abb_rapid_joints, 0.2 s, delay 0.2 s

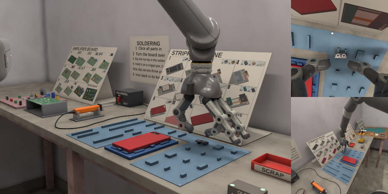R joints -25 57 -24 90 19 47 35, 653 79 37, -1 -1 -100, 49 -87 1, 38, tips 0 -32 159, 30 124 157, 0 29 160, -30 124 157. Torso joints 831. Base. Camera 204 -671 308, 35 92 -19, 94 -35 0
MoveAbsJ [-24.9,57.2,-24.0,89.8,18.9,46.8,34.7], vmax, fine, tool0;
g_MoveTo 37.5;
Set_thumb [0.0,-32.2,158.7];
Set_index [30.3,124.5,156.9];
Set_middle [0.0,28.6,160.0];
Set_ring [-30.3,124.0,157.3];
Set_torso [830.5];
Set_base [0.0,0.0,0.0];

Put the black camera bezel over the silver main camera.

MoveAbsJ [-23.8,58.9,-23.3,87.6,19.1,46.9,34.0], vmax, fine, tool0;
g_MoveTo 37.1;
Set_thumb [0.0,-31.3,158.2];
Set_index [30.3,124.9,157.5];
Set_middle [0.0,29.1,160.2];
Set_ring [-30.3,124.5,156.7];
